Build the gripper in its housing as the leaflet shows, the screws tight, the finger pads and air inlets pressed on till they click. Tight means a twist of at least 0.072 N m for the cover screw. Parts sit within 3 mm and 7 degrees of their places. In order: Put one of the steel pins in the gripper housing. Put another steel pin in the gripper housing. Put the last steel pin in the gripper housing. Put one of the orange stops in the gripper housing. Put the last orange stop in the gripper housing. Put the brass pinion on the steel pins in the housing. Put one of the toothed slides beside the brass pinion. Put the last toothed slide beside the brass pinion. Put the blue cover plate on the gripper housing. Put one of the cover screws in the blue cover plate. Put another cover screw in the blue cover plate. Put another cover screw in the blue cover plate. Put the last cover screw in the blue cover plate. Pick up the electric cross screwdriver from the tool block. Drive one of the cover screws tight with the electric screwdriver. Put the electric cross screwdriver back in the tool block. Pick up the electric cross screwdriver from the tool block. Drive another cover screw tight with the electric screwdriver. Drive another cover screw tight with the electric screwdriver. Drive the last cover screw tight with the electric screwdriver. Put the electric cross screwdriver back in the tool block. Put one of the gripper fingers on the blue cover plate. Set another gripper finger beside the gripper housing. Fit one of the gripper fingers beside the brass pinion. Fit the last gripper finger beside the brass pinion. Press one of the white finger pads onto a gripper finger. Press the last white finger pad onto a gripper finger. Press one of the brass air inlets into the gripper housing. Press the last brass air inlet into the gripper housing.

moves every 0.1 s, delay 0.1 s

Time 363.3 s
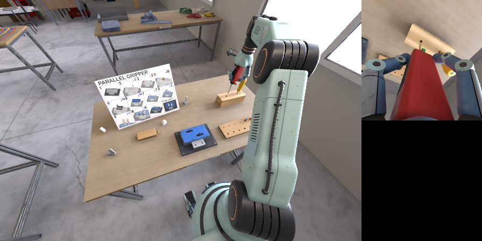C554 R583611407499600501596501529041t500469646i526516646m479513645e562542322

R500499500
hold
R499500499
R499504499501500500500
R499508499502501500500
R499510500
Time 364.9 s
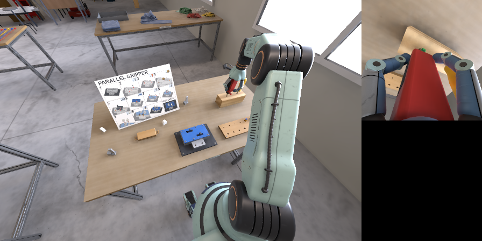C554 R583631407499600503596500529042t500469646i526515646m479514645e562545324

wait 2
R500500500t500522491i471484485m524486486
Rt500499500i499500500m501500500
Rt500498500i502501500m499501500
Rt500496500i503502500m497501500
Rt500490500i508505499m488506500
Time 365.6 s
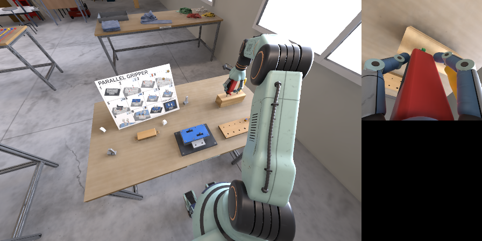C554 R583631407499600503596500529047t500466646i529517647m477515646e562545324

Rt500488500i509505499m485507500
Rt500494501i506504500m488506501
Ri503501500m495502500
R500497500
R500491500t500501500
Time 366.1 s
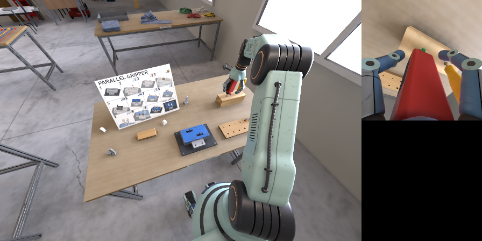C554 R583631407499600503596500529069t500457647i537521646m464521646e562545324

R500481500
R500469500i499500500m500500501
R500461500
R500457500
R500458500
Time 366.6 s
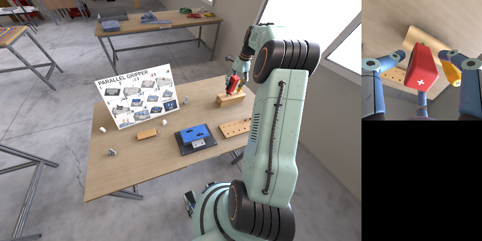C554 R583616407499600503596500529068t500458647i536521646m464521647e562541322

R500459500
R500466500
R500477501
R500488501
R500496500
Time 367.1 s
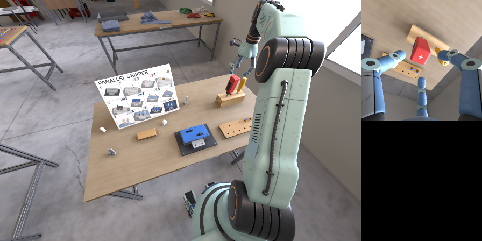C554 R583598407499600503596500529068t500458647i536521646m464521647e562540321

hold
hold
hold
B500504500
B500509500
B500516500
